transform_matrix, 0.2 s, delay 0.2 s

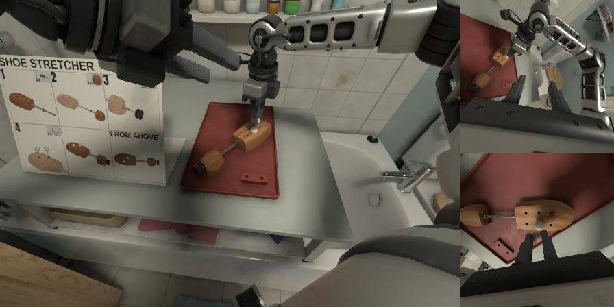R 484 -297 107, -1 0 -100, 56 -83 -1, 19. L 354 -128 324, 14 -84 -52, -73 -44 52, 47. Base. Head -26 46. Camera 112 -35 426, 62 -30 -72, -43 -90 0
right matrix: 0.830 0.557 -0.006 0.484 0.557 -0.830 0.003 -0.297 -0.003 -0.006 -1.000 0.107; gripper: 0.019
left matrix: 0.665 -0.735 0.135 0.354 -0.314 -0.439 -0.842 -0.128 0.678 0.517 -0.523 0.324; gripper: 0.047
base: 0.000 0.000 0.000
head: -0.447 0.806

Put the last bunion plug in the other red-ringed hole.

right matrix: 0.909 0.416 0.002 0.529 0.416 -0.909 0.002 -0.315 0.003 -0.002 -1.000 0.091; gripper: 0.000
left matrix: 0.665 -0.735 0.134 0.354 -0.314 -0.438 -0.842 -0.128 0.678 0.517 -0.522 0.324
head: -0.446 0.806
